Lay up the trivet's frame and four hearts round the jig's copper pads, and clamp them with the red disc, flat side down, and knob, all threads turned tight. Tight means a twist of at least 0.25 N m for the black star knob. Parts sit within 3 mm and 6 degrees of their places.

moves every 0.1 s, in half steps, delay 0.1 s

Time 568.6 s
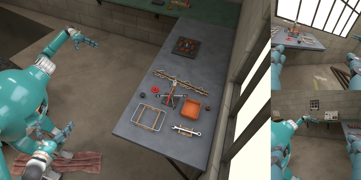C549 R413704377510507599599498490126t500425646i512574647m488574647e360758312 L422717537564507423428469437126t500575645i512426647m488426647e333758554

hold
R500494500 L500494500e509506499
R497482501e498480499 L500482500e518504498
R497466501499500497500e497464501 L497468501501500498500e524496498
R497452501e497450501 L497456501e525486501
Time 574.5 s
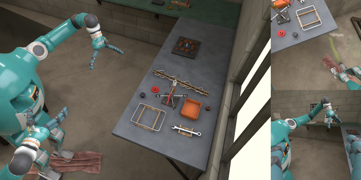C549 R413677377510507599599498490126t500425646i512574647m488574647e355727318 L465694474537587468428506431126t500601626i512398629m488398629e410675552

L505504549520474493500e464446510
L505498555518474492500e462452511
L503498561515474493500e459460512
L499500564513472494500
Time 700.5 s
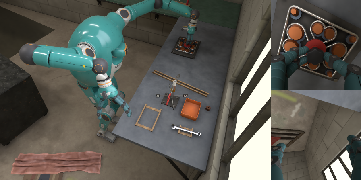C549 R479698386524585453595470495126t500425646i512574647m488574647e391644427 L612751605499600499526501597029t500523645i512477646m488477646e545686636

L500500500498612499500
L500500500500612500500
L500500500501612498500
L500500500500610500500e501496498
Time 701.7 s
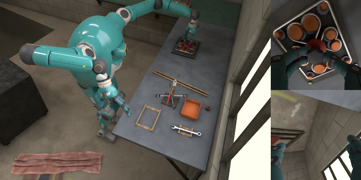C549 R478698386524585453595470495126t500425646i512574647m488574647e391644426 L612751604499600499539499408029t500523645i512477646m488477646e545687636

L500500500498612499500
L500500500498612499500
L500500500498612499500
L500500500500612500500
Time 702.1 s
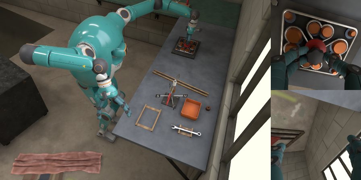C549 R478698386524585453595470495126t500425646i512574647m488574647e391644426 L612751604499600499468499405029t500523645i512477646m488478646e545687636

L500500500500612500500
L500500500498612499500e499496502
L500500500498610499500
L500500500498612499500
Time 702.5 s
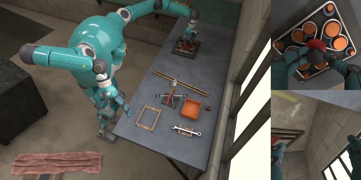C549 R479698386524585453595470495126t500425646i512574647m488574647e391644427 L612751604500600499405499469029t500523645i512477646m488478646e544687637

L500500500500604500500
L501500498499566502500
L501500498499526502500
hold
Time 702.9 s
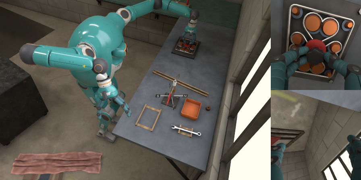C549 R478697386524585452595470495126t500425646i512574647m488574647e391644427 L612751605500600499403500526029t500524645i512477646m488478646e544688637

hold
L501500498500498500500t500484495i500511497m500512497
L501500498500496500500t500495499i500504499m500504499
L501500498500494500500t500501500i500499500m500499500
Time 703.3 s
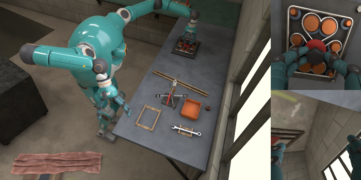C549 R478697386524585452595470495126t500425646i512574647m488574647e391644427 L612751604500600499404500528030t500524645i512477646m488477646e544688637

L501500498500486500500t500502500i500498500m500498500
L501500498500450500500t500502500i500497500m500497500
L501500498500412500500i500497500
L500500500502396501500i500498500
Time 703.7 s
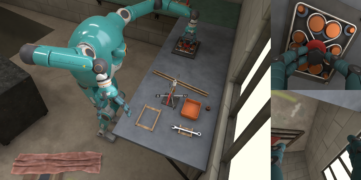C549 R478698386524585453595470495126t500425646i512574647m488574647e391644427 L612751604500600499400500502035t500527645i512475646m488475646e544688636

L500500500502394501500t500501499
L500500500500392500500t500501500m500499500e500494500
L500500500500392500500i500499500m500498500
L502500501500392500500
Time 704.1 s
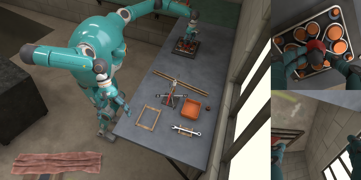C549 R479698386524585453595470495126t500425646i512574647m488574647e391644427 L612751604500600499428499430037t500528645i512474646m488474646e545687636

L503500499500392500500t500501500
L502500501500392500500
L502500501502392501500
L502500501502392501500
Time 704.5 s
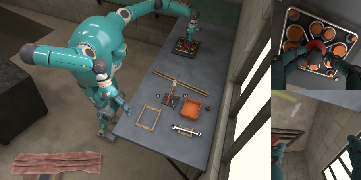C549 R479698386524585453595470495126t500425646i512574647m488574647e391644427 L613751604500600499510499401039t500529645i512473646m488472647e545687636

L500500500500392500500
L499500502500392500500e500492500
L499500502500392500500
L502500501500392500500
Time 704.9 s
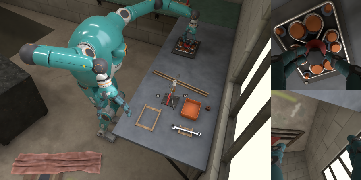C549 R478697386524585452595470495126t500425646i512574647m488574647e391644427 L613751604500600499579499438039t500529645i512473646m488472647e545686636

L499502502499392502500
L499500502502392501500
L499500502502390501500
L500500500500392500500
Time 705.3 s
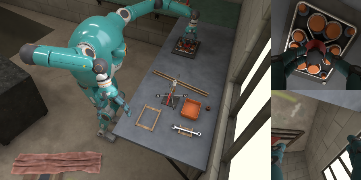C549 R479698386524585453595470495126t500425646i512574647m488574647e391644427 L613751605500600499599501514039t500529645i512473646m488472647e545686636

L499500502500392500500i500499500
L497500501500392500500
L497500501500392500500
L498500499499392502500
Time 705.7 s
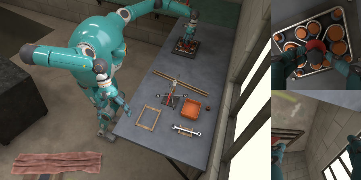C549 R479698386524585453595470495126t500425646i512574647m488574647e391644427 L612751605500600499559501581040t500529645i512472646m488472647e544686636

L498500499501392503500e501492496
L498500499502392501500
L500500500500392500500
L500502500500392500500
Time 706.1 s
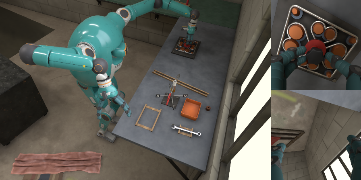C549 R479697386524585453595470495126t500425646i512574647m488574647e391644427 L612751605500600499493501600040t500529645i512472646m488472647e545685636

L501500498500400500500
L499498497500436500500
hold
L500500500500496500500
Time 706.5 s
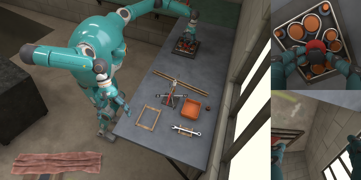C549 R479698386524585453595470495126t500425646i512574647m488574647e391644426 L612751604500600499439501579040t500529645i512472646m488472647e544685636

hold
Lt500496500i500503500m500504500
L500500500500502500500i500504500m500505500
Lt500496500
L500500500500504500500t500499500i500504500m500505500
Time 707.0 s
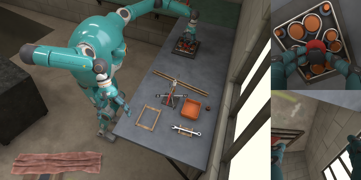C549 R479698386524585453595470495126t500425646i512574647m488574647e391644426 L612751605500600499439501579034t500526645i512475646m488475647e544685636

L500500500500506500500t500501500i500504500m500499500
L500500500500512500500
L500500500500526500500t500495499i500502500m500504499
L499500502500560500500t500486496i500508497m500511497
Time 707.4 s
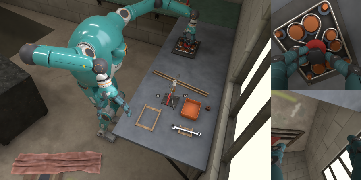C549 R479698386524585453595470495126t500425646i512574647m488574647e391644426 L612751604500600499445501584034t500527645i512477646m488475647e544685636

L501500503500592500500t500485496i500509497m500512497
L502500501500606500500t500485495i500511496m500512496
L502500501500610500500t500485495i500512496m500514496
L502500501498610499500t500484495
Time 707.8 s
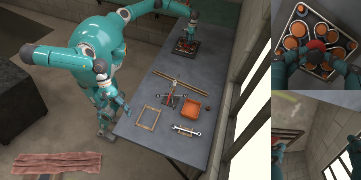C549 R478698386524585453595470495126t500425646i512574647m488574647e391644426 L612751605499600499509501600029t500524645i512478646m488477646e545686636

L502500501498610499500i500512497
L502500501500610500500
L503500499500610500500
L503500499498610499500
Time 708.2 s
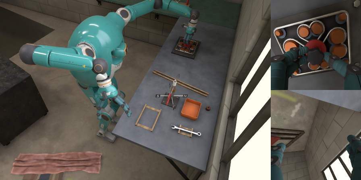C549 R478698386524585453595470495126t500425646i512574647m488574647e391644426 L612751605499600499572501569029t500523645i512477646m488477646e545686636

L503500499498610499500e500494500
L501500498501610498500
L501500498501610498500
L501500498498610499500t500483494i500515496m500517495
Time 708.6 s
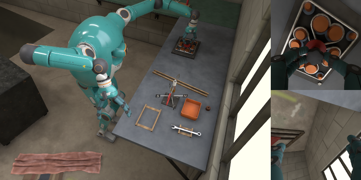C549 R478698386524585453595470494126t500425646i512574647m488574647e391644427 L613751604500600499599500485029t500523645i512477646m488477647e545686636

L501500498498610499500t500485495i500513496m500515496
L501500498500612500500
L501500498500612500500t500484494i500514496m500515495
L501500498500610500500t500485494i500513496
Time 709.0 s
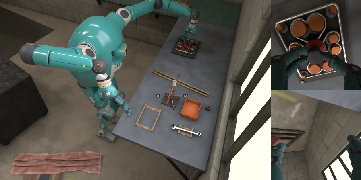C549 R478697386524585452595470495126t500425646i512574647m488574647e391644427 L613751604499600499557500418029t500523645i512478646m488477647e545687636

L501500498498610499500t500484494
L498500499498610499500t500481493i500515495m500517494
L498500499498610499500t500479492i500517494m500519494
L500500500500610500500t500478491i500518494m500519493
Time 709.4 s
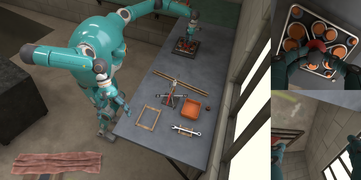C549 R478697386524585452595470495126t500425646i512574647m488574647e391644427 L612751604499600499489499401029t500524645i512478646m488477647e545687636

L500500500500610500500
L498500499498610499500
L498500499498606499500
L500500500500568500500
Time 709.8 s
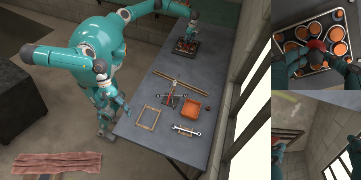C549 R478698386524585453595470495126t500425646i512574647m488574647e391644427 L612751604500600499421499439028t500523645i512478646m488478646e545688636

L500500500500528500500
hold
hold
Lt500483494i500514496m500513496
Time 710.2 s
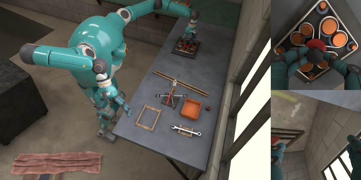C549 R478698386524585453595470495126t500425646i512574647m488574647e391644427 L612751604500600499407499464029t500524645i512477646m488479646e544688637

L501498496t500494498i500505499m500504499
L501496496t500501500i500499500m500499500
L501492496t500502500i500498500m500498500
L501476498t500503500i500497500m500497500
L499454497501500498500t500504500i500496500m500496500e497474501
L491434501502498488500t500512500i500488500m500488500
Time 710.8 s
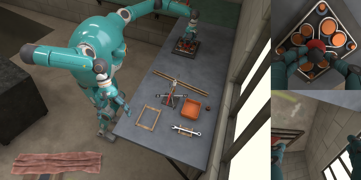C549 R479698386524585453595470494126t500425646i512574647m488574647e391644427 L612747604500600499406500465035t500527645i512475647m488476647e544685637

L482418502505496474500t500519500i500481500m500480500
L466412504506492462500t500518500i500481500m500480500
L450410507508490452500t500512500
L446414507508492452500
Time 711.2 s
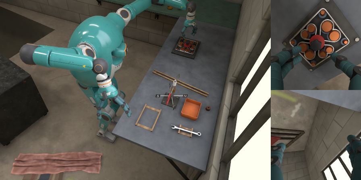C549 R479698386524585453595470495126t500425646i512574647m488574647e391644427 L609732604518598502409517463067t500543646i512459647m488459647e536676644

L447420504506494455500
L456436503503494463500
L467452502502496471500
L482474502502498484500
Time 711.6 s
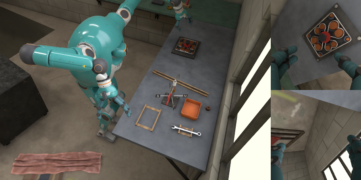C549 R478698386524585453595470495126t500425646i512574647m488574647e391644427 L598714606551585510424550459078t500548646i512453647m488453647e514661655

L496490500
hold
hold
hold
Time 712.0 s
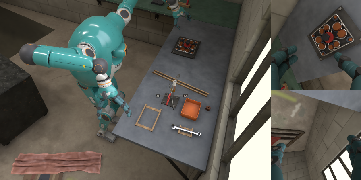C549 R479698386524585453595470495126t500425646i512574647m488574647e391644427 L596711606555583510427554459078t500548646i512453647m488453647e513660655

hold
hold
hold
hold
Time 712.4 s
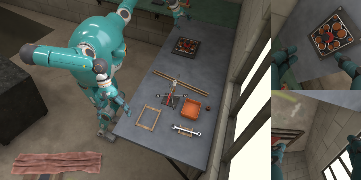C549 R479698386524585453595470495126t500425646i512574647m488574647e391644427 L596711606555583510427554459078t500548646i512453647m488453647e513660655

hold
hold
hold
hold
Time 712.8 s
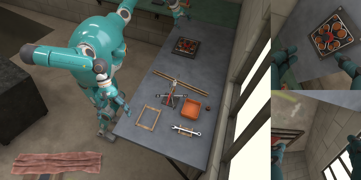C549 R479698386524585453595470495126t500425646i512574647m488574647e391644427 L596711606555583510427554459078t500548646i512453647m488453647e513660655

done
